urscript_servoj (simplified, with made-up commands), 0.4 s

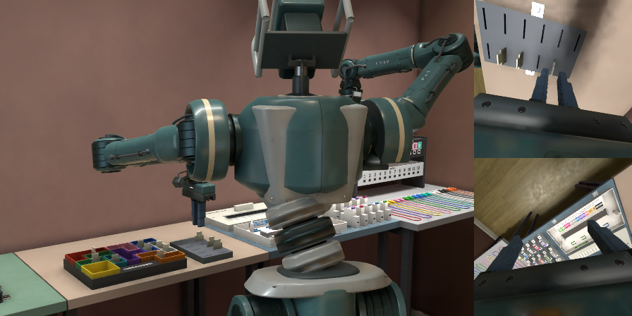R joints -19 132 30 112 -52 80 -143, 385 -288 317, 0 0 -100, 0 100 0, 110. L joints 76 40 -87 102 78 -87 -5, 450 158 77, 0 1 -100, 92 39 0, 16. Torso joints 312. Base. Camera -1175 444 516, 96 -24 -15, -24 -97 0
right: servoj([-0.3346, 2.3044, 0.5224, 1.9548, -0.9018, 1.3939, -2.5013])
right: rq_move(0)
left: servoj([1.3267, 0.6958, -1.5186, 1.7819, 1.3634, -1.5142, -0.0807])
left: rq_move(217)
set_torso([0.312])
set_base([0.000, 0.000, 0.0000])

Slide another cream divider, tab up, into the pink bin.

left: servoj([1.3212, 0.6842, -1.5202, 1.7677, 1.3559, -1.5066, -0.0823])
set_base([0.000, 0.000, -0.0001])
